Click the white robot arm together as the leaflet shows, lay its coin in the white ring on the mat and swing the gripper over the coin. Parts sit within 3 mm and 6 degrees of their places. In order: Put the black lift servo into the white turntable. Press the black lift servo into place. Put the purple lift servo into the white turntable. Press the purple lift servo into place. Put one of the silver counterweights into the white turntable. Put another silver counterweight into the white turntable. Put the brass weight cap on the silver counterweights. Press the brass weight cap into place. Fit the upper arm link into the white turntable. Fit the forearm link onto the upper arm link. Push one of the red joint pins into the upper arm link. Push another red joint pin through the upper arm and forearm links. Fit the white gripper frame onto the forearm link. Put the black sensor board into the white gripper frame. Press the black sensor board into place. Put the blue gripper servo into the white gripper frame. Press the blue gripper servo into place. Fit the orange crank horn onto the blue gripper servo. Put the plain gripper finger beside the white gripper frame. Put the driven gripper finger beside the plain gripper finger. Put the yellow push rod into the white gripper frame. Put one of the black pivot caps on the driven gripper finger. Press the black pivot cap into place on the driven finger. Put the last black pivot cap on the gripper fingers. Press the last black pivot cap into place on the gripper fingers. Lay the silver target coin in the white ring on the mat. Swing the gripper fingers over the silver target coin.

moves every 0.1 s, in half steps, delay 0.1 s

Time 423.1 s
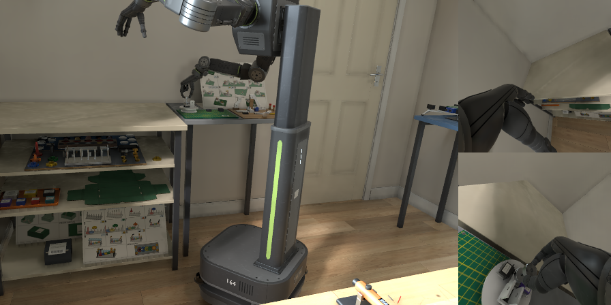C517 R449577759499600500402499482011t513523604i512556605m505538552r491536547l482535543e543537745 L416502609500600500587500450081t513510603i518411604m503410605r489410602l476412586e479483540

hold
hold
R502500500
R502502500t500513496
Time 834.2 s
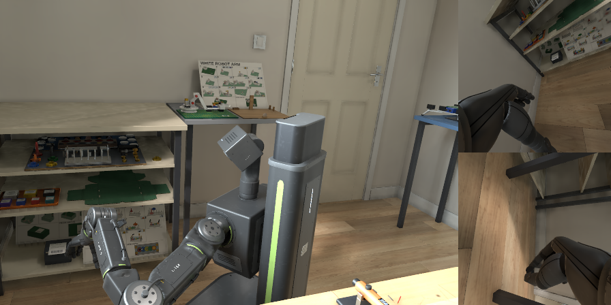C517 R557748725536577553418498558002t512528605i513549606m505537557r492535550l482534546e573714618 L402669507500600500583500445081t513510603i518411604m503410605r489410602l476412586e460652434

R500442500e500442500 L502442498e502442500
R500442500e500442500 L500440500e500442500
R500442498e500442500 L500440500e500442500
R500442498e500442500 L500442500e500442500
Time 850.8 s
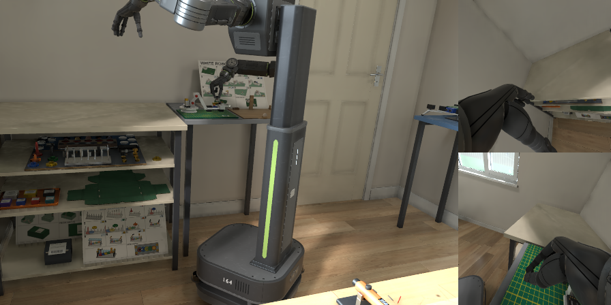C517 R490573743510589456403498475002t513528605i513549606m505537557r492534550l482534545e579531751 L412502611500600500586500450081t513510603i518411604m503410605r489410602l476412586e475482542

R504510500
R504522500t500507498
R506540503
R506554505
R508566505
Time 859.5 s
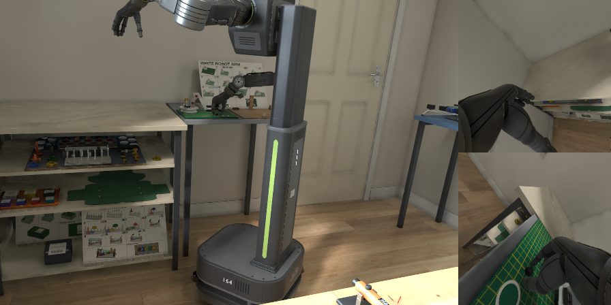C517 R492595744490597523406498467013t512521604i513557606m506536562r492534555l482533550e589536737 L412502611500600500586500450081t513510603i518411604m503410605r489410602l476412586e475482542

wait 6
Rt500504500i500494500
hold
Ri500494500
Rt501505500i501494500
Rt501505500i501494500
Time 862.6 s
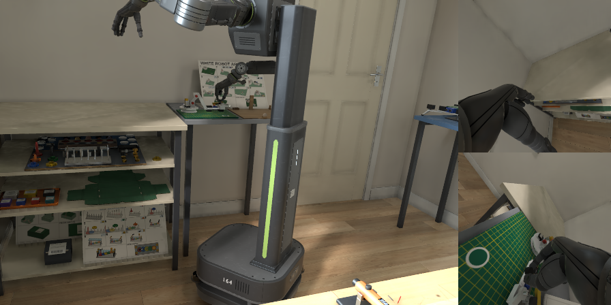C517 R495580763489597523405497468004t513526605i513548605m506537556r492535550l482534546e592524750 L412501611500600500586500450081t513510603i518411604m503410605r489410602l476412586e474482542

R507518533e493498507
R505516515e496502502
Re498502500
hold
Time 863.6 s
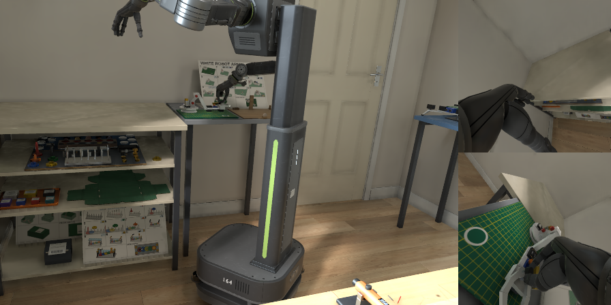C517 R496583771490597523405498468004t513526605i513548605m506537556r492535550l482534546e591523752 L412502611500600500586500450081t513510603i518411604m503410605r489410602l476412586e474482542

R498500496516502496500
R498502496521502494500
R498502496519502494500
R500500498515502495500
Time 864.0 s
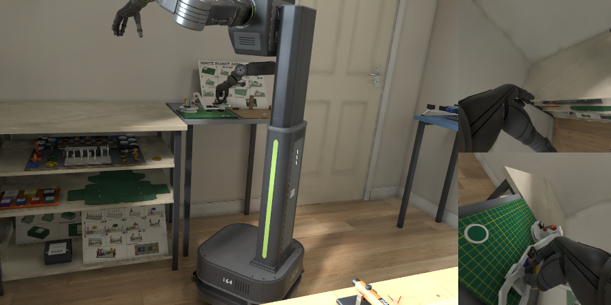C517 R495583771493595531405503470004t513526605i514549606m506537557r492535551l482534546e591525751 L412502611500600500586500450081t513510603i518411604m503410605r489410602l476412586e474482542

R502500498
R502504498
R502508500
R502510500
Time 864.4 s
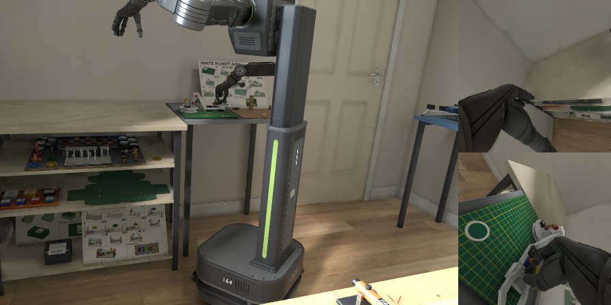C517 R495583771495593536405506470004t513526605i514549606m506537557r492535551l482534546e591527749 L412502611500600500586500450081t513510603i518411604m503410605r489410602l476412586e474482542

R502510500
R502510500
R502510500
hold
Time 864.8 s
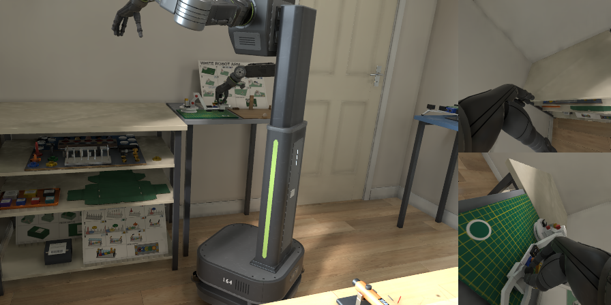C517 R495585771494593536405506470004t513526605i514549606m506537557r492535551l482534546e590527748 L412502611500600500586500450081t513510603i518411604m503410605r489410602l476412586e474482542

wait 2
Rt500504499i500496499
Rt500501500i500499500
Rt500499500i500501500
Rt500499500i500501500
Rt500498500i500502500
Rt500498500i500503500
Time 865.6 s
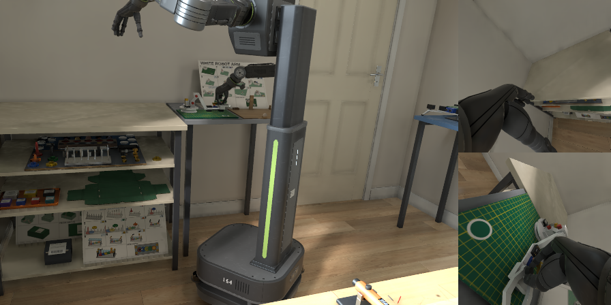C517 R495586771495593536405506470006t513525605i514550606m506537557r492535551l482534546e590528748 L412502611500600500586500450081t513510603i518411604m503410605r489410602l476412586e475482542

Rt501497500i500503500
Rt500499500i499504500m500500502r500500502l500500501
Rt500501500m500499503
Rl500500501
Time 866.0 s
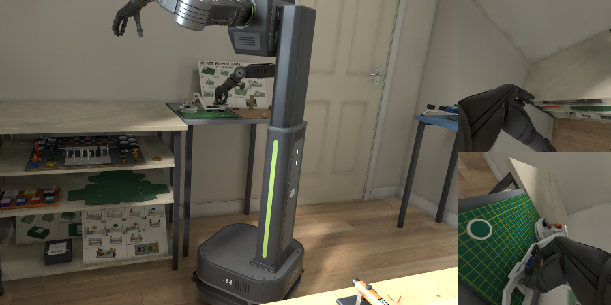C517 R495586771495593536405506470010t513522605i513553606m506537558r492535551l482534546e590528748 L412502611500600500586500450081t513510603i518411604m503410605r489410602l476412586e474482542

Rm500500502r500500502l500500501
R502496498m500500502l500500501
R502492498l500500501
R500484498m499500501r500499502l501499503
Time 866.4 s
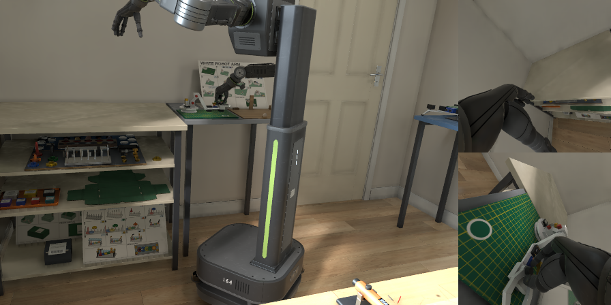C517 R495585771494593536405506470009t513524605i513555606m506536561r492534554l482534547e590528748 L412502611500600500586500450081t513510603i518411604m503410605r489410602l476412586e474482542

R498480498
R492482497
R486486495
R485494493
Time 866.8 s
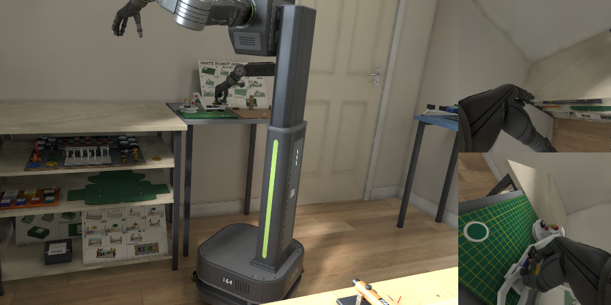C517 R495583770495593536405506470009t513524605i513555606m505536562r492533556l482533550e590527749 L412502611500600500586500450081t513510603i518411604m503410605r489410602l476412586e474482542

R487498493
R490506495
R496514498
R500520498
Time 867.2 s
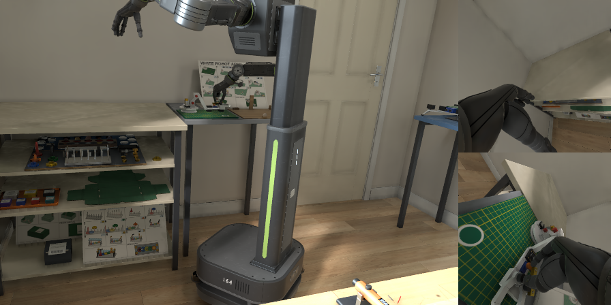C517 R492583769495593536405506471009t513524605i513555606m505536562r492533556l482533550e588529749 L412502611500600500586500450081t513510603i518411604m503410605r489410602l476412586e474482542

R502522500
R502522500
R502518504t504502500
R501508506
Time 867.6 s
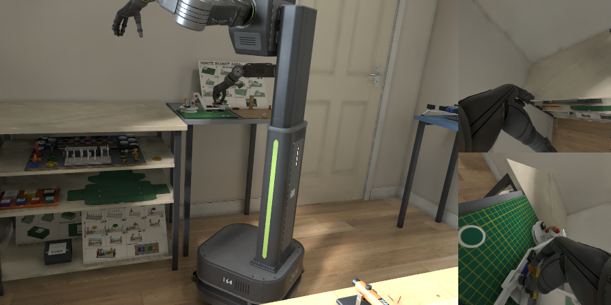C517 R492584768495593537405506471011t508522604i513555606m505536562r492533556l482533550e588529748 L412502610500600500586500450081t513510603i518411604m503410605r489410602l476412586e475482542

R501496506t507503500
R501488506t508503500
R502482504498500502500
Rt506503499
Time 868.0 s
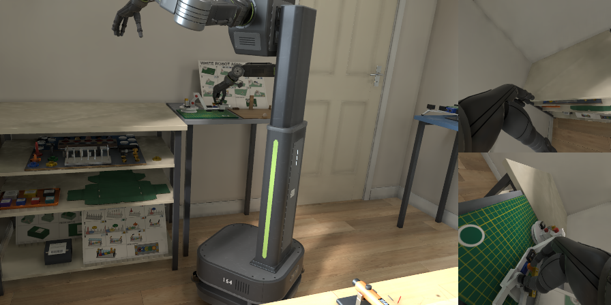C517 R492583769495593536405506471009t512524605i513555606m505536562r492533556l482533550e588529748 L412502611500600500586500450081t513510603i518411604m503410605r489410602l476412586e474482542

Rt502501500
R502494498t498499500
Rt496498500
hold
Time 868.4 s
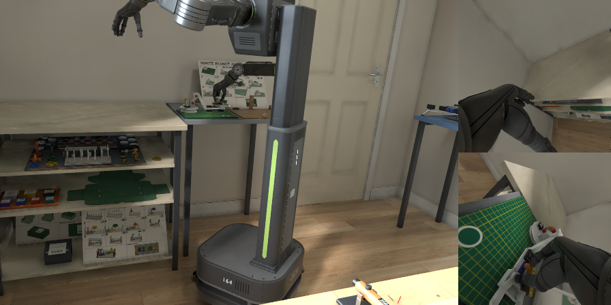C517 R492581769494593536405506471008t515525604i513555606m505536562r492533556l482533550e588528749 L412502611500600500586500450081t513510603i518411604m503410605r489410602l476412586e474482542

hold
R502490500t500495500i500505499
R502480500t500494500
R502474500i500505500
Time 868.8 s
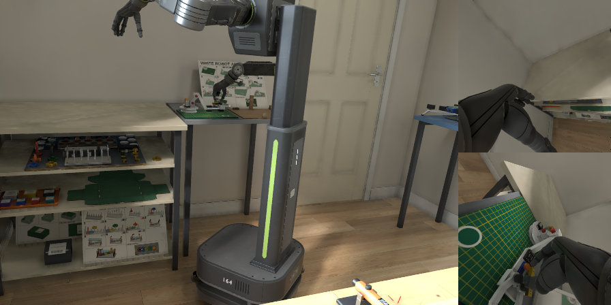C517 R492581769494593536405506471012t513522604i513557605m505536562r492533556l482533550e588528749 L412502611500600500586500450081t513510603i518411604m503410605r489410602l476412586e474482542

R502476500
R502482500
hold
hold
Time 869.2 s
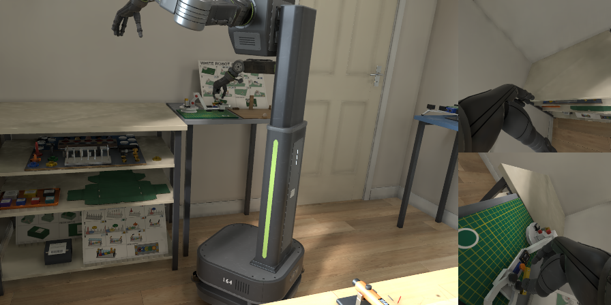C517 R492577769494593536405505471018t513518604i513561606m505536562r492533556l482533550e589527750 L412502611500600500586500450081t513510603i518411604m503410605r489410602l476412586e474482542

hold
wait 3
R508496503496486500500i500498499
R516492506492470499500t501512498i501487497m500500499r500500499l500500499
R523494508486450499500t500502500i500497500m500501500l500499500e506430561
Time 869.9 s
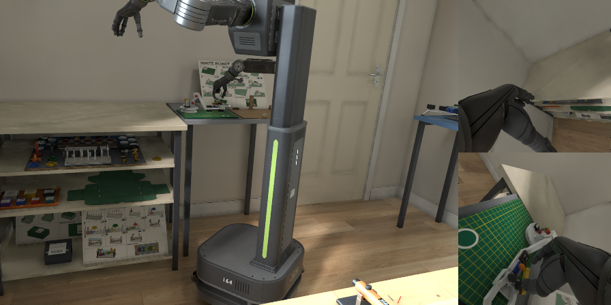C517 R492577769494593535405506469017t513518604i513560605m505536562r492533556l482533550e589526751 L412502611500600500586500450081t513510603i518411604m503410605r489410602l476412586e474482542

R525500510482438498500t501509498i501492498
R523508512480432496500t502522492i503479492m500500498r500500498l500500498
R517514512480432496500t500503500i500496500m500500501r500501500l500501500
R509518507484442496500t499492503i498509503r500500501
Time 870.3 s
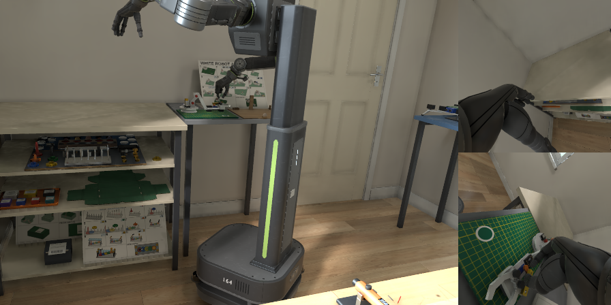C517 R496577770487596525418504443000t514530602i514548603m505537561r492533555l482532550e589516760 L412501611500600500586500450081t513510603i518411604m503410605r489410602l476412586e475482542

R504518502486456499500l500500501
R502514500492472499500
Rt500497500
hold
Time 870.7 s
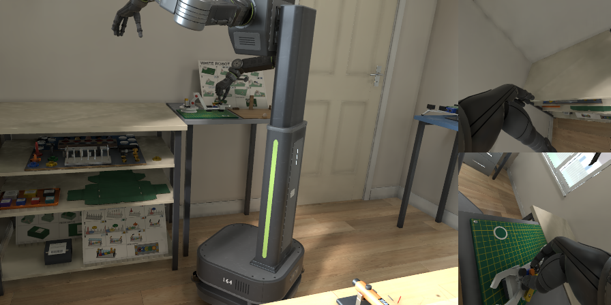C517 R496580771483598514436500423011t513523605i513556605m505537563r492533556l482533550e584517762 L412502611500600500586500450081t513510603i518411604m503410605r489410602l476412586e475482542

hold
hold
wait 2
R502508500498502500500
R502518500
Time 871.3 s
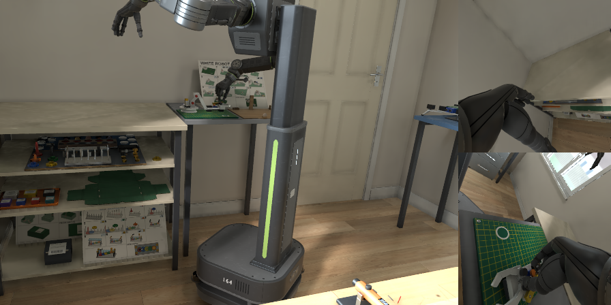C517 R496581771483598513438500421012t513522604i513556606m505537563r492533556l482533550e583517762 L412502611500600500586500450081t513510603i518411604m503410605r489410602l476412586e475482542

R502524500
R500524500498500500500
R500516500498500500500
hold
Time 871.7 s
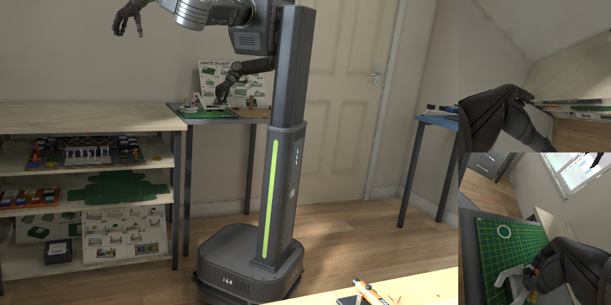C517 R496584771483598512438499422012t513522604i513556606m505537563r492533556l482533550e582519761 L412502611500600500586500450081t513510603i518411604m503410605r489410602l476412586e475482542

R502502498
hold
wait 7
Rt500505500i501494500
hold
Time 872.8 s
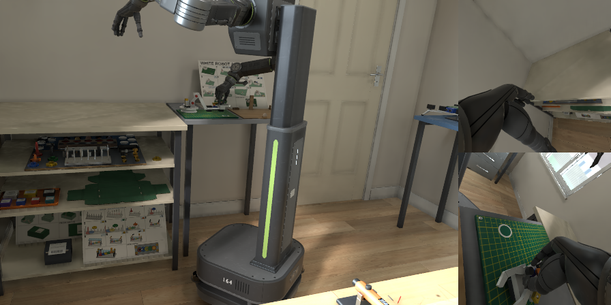C517 R496585771483598511438498422012t513522604i513556606m505537563r492533556l482533550e582520761 L412502611500600500586500450081t513510603i518411604m503410605r489410602l476412586e475482542

Ri501494500
Rt500504500i500494500
Rt500504500i500499499
Rt500501500i500497499
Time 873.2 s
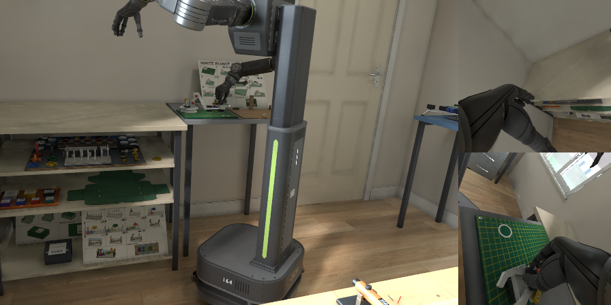C517 R496585771483598511438498422005t513526604i513551606m505537563r492533556l482533550e582520761 L412502611500600500586500450081t513510603i518411604m503410605r489410602l476412586e475482542

Rt500504499i501493498m500500499r500500499
Rt500507497i501490497m500500497r500500497l500500498
hold
Rt501508498m500500497l501500498
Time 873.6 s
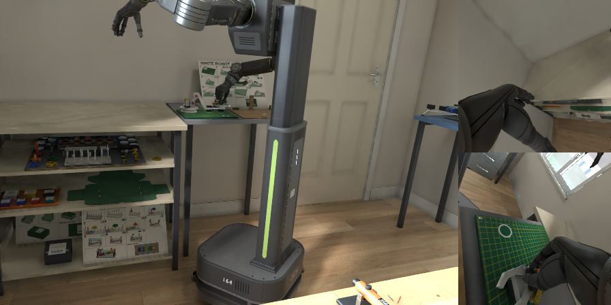C517 R496585771483598511438498422003t513527604i513549606m505537562r492533555l482533549e581520761 L412502611500600500586500450081t513510603i518411604m503410605r489410602l476412586e475482542

Rm500500497r500500498l501500498
Ri501492498r500500498
Rm500500497r500500498l500500498
hold
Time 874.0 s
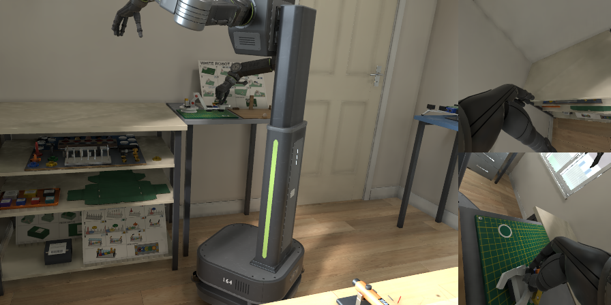C517 R496585771483598511438498422003t512527604i513549605m505537558r492533552l483533547e582520761 L412502611500600500586500450081t513510603i518411604m503410605r489410602l476412586e475482542

Rm500500498r500501498l500500498
R502496500500502500500m500500498
R502488500498506498500
R502482502496518496500
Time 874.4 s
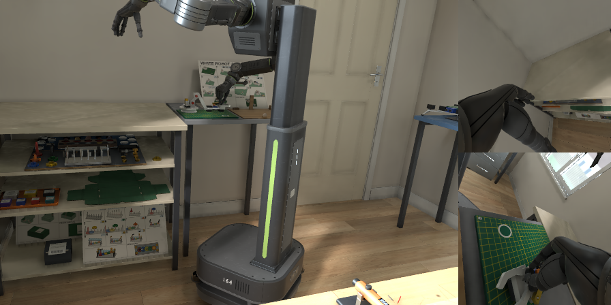C517 R496585771483598511438498422003t513527604i513549606m505537555r492534549l482533545e582520761 L412502611500600500586500450081t513510603i518411604m503410605r489410602l476412586e475482542

R500482502493534491500r499501499l500501500
R500486502489548489500
R498490502485556489500
R498492502483560490500
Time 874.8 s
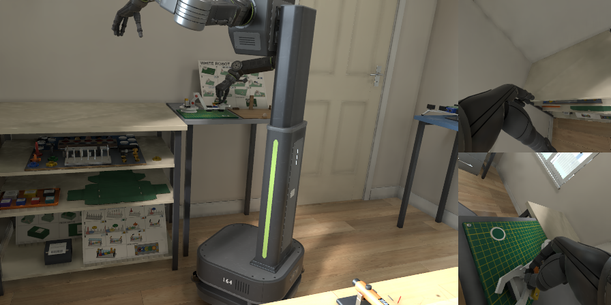C517 R496582771490599510425499434003t513527605i513549606m505537555r491535549l482534544e583518762 L412502611500600500586500450081t513510603i518411604m503410605r489410602l476412586e475482542

R498496502481562490500
R498498502483554492500
R498504502486542495500
R500506502492526497500
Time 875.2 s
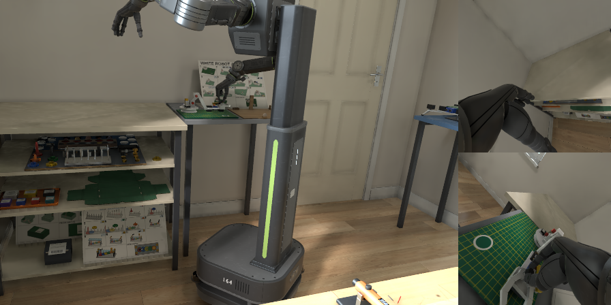C517 R496582771497600502408498461003t513527605i513549606m505537555r491535549l482534544e585518761 L412502611500600500586500450081t513510603i518411604m503410605r489410602l476412586e474482542

hold
R502502500
hold
hold
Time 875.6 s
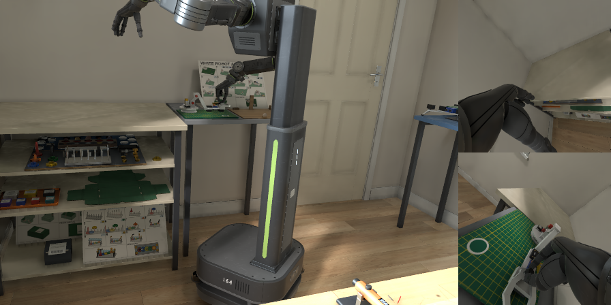C517 R496583771498600500405498469003t513527605i513549606m505537555r491535549l482534544e585518760 L412502611500600500586500450081t513510603i518411604m503410605r489410602l476412586e474482542

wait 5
R502498498
hold
hold
hold
R502498498504500500500
R502500496510500503500
R503500494516500506500
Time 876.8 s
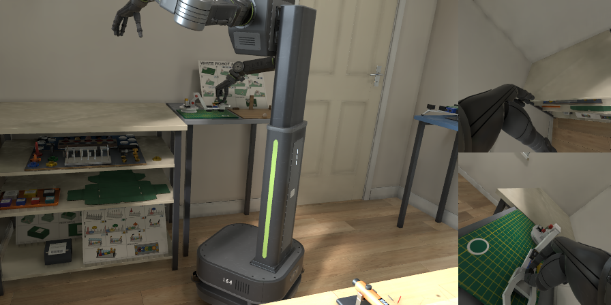C517 R496583771498600500405498469003t513527605i513549606m505537555r491535549l482534544e586518760 L412502611500600500586500450081t513510603i518411604m503410605r489410602l476412586e475482542

R503500494520500506500
R503500492521500508500
R503500492521500508500
R501500494519500508500
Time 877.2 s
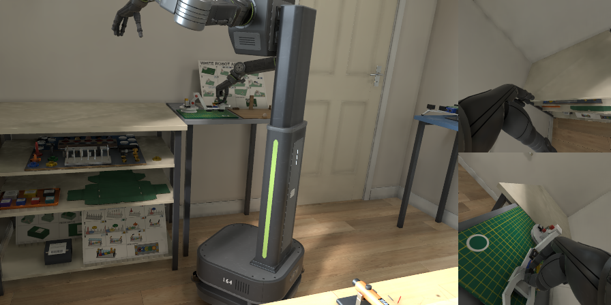C517 R496583771495599511405499469003t513527605i513549606m505537555r491535549l482534544e588518760 L412502611500600500586500450081t513510603i518411604m503410605r489410602l476412586e475482542

hold
R500500498
R502504498
R502508498
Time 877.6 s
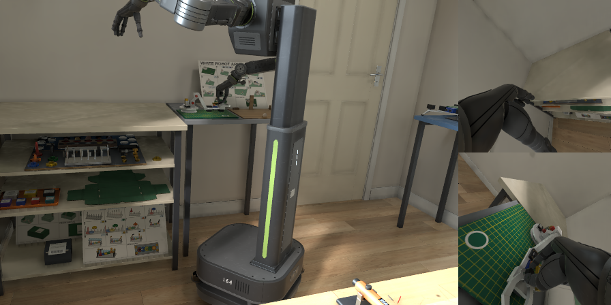C517 R496583770492598517405498469003t513527605i513549606m505537555r491535549l482534544e589518758 L412502611500600500586500450081t513510603i518411604m503410605r489410602l476412586e474482542

R502510500
R502508500
R502506500
hold
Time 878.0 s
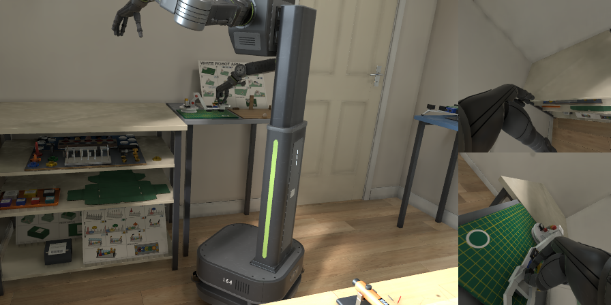C517 R496584770492598517405498469003t513527605i513548606m505537555r491535549l482534544e589519758 L412502611500600500586500450081t513510603i518411604m503410605r489410602l476412586e474482542

hold
hold
Rt501506498i501494498l500501499
Rt500502499i500498499l500501500
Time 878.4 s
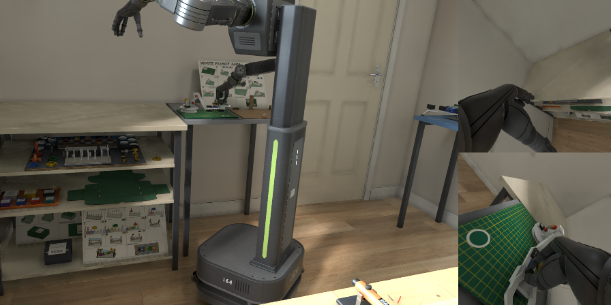C517 R496585770492598517405498469003t513527605i513549606m505537555r491535549l482534544e589519758 L412502611500600500586500450081t513510603i518411604m503410605r489410602l476412586e475482542

Rt500499500i500501500l500499500
Rt500499500i500501500l500499501
Rt500498500i500502500
Rt500498500i499503500
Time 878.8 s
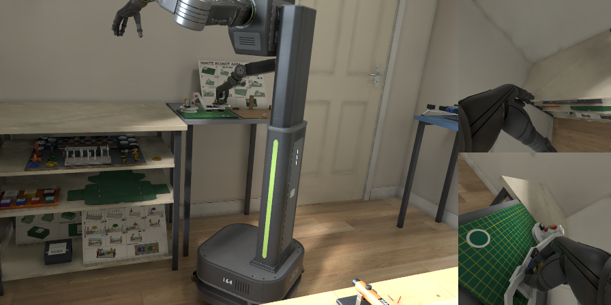C517 R496585770492598517405498469006t512525605i513550606m505537555r491535549l482534545e589519758 L412502611500600500586500450081t513510603i518411604m503410605r489410602l476412586e475482542

Rt500496500i499504500
Rt500498500i499505500m500500502r500500502l501500501
Rt501500500i500503500m500501503r500500503l501499502
Rt500502500m500500504r500500503l501498503
